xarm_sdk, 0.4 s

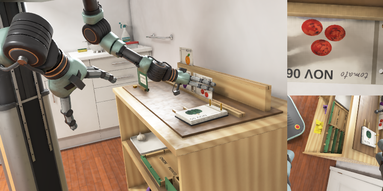R 299 -101 210, -11 71 -70, 35 69 64, 126, tips 0 -75 146, 12 74 147, -12 74 147. L 399 559 84, 64 66 -38, -72 70 0, 126, tips 0 92 134, 12 -90 136, -12 -91 135. Base. Camera 711 -587 390, -46 84 -28, 89 45 -10
right.set_servo_cartesian([298.5, -100.7, 210.0, 137.7, -19.0, 169.3])
right.set_gripper_position(850)
right.move_thumb(0.0, -74.9, 145.6)
right.move_index(11.5, 73.6, 146.7)
right.move_middle(-11.5, 73.6, 146.7)
left.set_servo_cartesian([398.6, 559.0, 83.6, 179.3, 67.5, -134.9])
left.set_gripper_position(850)
left.move_thumb(0.0, 92.0, 133.9)
left.move_index(11.5, -90.5, 135.5)
left.move_middle(-11.5, -90.6, 135.5)
base.move(0.0, 0.0, 0.0)

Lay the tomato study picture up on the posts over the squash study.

right.set_servo_cartesian([298.7, -100.8, 209.9, 137.6, -19.0, 169.3])
left.set_servo_cartesian([405.0, 566.1, 83.1, 179.5, 67.4, -134.6])
left.move_thumb(0.0, 94.0, 132.9)
left.move_index(11.5, -92.4, 134.5)
left.move_middle(-11.5, -92.6, 134.5)
base.move(0.1, -0.1, 0.0)
